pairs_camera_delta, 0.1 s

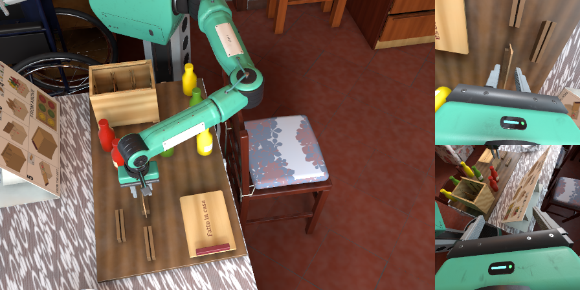R -719 -392 1423, 51 84 18, -74 53 -41, 110. L -227 142 1376, -3 61 79, -98 14 -14, 34. Base. Camera 1281, 2 -61 -79

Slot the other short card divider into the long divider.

R: position x=+0 y=+0 z=+0 | L: position x=+0 y=+0 z=+0 rotation rx=+0.1 ry=+0.0 rz=+0.0 grip=-34 | base forward=+0 left=+0 turn_left=+0.0
